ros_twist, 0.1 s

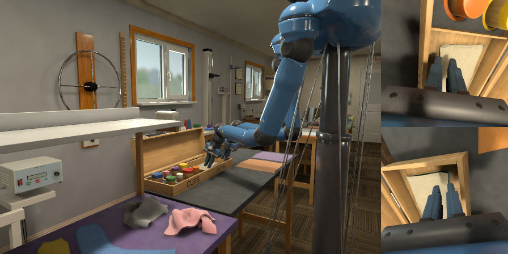R 400 -339 60, 35 -13 -93, -87 33 -38, 13. L 473 -150 60, 35 -13 -93, 87 -33 38, 13. Base. Camera 236 1239 441, 23 -97 -12, -97 -23 -1

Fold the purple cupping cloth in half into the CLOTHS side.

right_twist: {linear: {x: -0.030, y: 0.011, z: 0.068}, angular: {x: 0.03, y: 0.04, z: 0.00}}
right_gripper: {position: 0.013}
left_twist: {linear: {x: -0.025, y: 0.012, z: 0.064}, angular: {x: 0.03, y: 0.05, z: 0.00}}
left_gripper: {position: 0.013}
cmd_vel: {linear: {x: 0.000, y: 0.000}, angular: {z: 0.00}}
